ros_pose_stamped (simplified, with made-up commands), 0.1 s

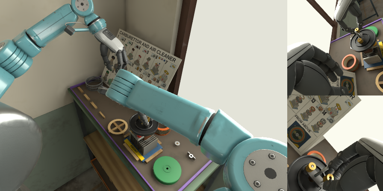R 525 -75 186, 5 -1 -100, 99 -15 5, 6, tips 15 33 125, 25 55 125, 7 53 125. L 603 123 265, 0 0 -100, -19 98 0, 20, tips 15 -29 124, 24 -64 125, 6 -64 125. Base. Camera 160 -263 620, 67 38 -64, 52 -85 4
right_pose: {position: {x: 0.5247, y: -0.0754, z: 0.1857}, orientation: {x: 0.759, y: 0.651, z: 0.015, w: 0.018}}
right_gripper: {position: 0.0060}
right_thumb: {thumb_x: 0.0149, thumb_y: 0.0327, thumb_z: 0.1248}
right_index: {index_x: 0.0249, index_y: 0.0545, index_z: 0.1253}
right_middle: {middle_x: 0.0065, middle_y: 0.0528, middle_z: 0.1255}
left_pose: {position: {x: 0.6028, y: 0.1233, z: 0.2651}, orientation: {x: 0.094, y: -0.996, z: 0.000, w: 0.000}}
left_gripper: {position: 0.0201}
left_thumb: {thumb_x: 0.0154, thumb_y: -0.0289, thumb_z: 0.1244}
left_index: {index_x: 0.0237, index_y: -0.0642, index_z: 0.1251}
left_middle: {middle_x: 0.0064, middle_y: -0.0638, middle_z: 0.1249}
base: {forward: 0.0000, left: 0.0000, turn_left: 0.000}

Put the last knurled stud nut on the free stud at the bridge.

right_pose: {position: {x: 0.5250, y: -0.0765, z: 0.1817}, orientation: {x: 0.759, y: 0.650, z: 0.010, w: 0.021}}
right_gripper: {position: 0.0000}
right_thumb: {thumb_x: 0.0172, thumb_y: 0.0455, thumb_z: 0.1209}
right_index: {index_x: 0.0229, index_y: 0.0479, index_z: 0.1228}
right_middle: {middle_x: 0.0061, middle_y: 0.0468, middle_z: 0.1224}
left_pose: {position: {x: 0.6029, y: 0.1234, z: 0.2650}, orientation: {x: 0.094, y: -0.996, z: 0.000, w: 0.000}}
left_gripper: {position: 0.0204}
left_thumb: {thumb_x: 0.0152, thumb_y: -0.0290, thumb_z: 0.1244}
base: {forward: 0.0001, left: 0.0001, turn_left: 0.000}
